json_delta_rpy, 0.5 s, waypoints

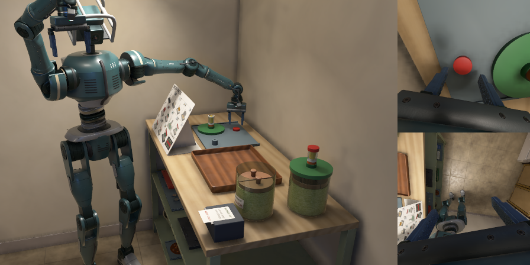R 451 -258 1473, 0 0 -100, 0 -100 0, 110. L 279 752 915, 0 0 -100, -76 -65 0, 62. Base. Camera 1792 -778 1721, -72 59 -38, 63 77 0

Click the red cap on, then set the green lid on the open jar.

{"right": {"position": {"x": -0.1, "y": 0.0, "z": 0.2}}, "left": {"position": {"x": 9.0, "y": -2.3, "z": -25.6}, "rotation": {"roll": 0.1, "pitch": 0.0, "yaw": 0.0}}, "base": {"forward": -0.1, "left": 0.0, "turn_left": 0.0}}
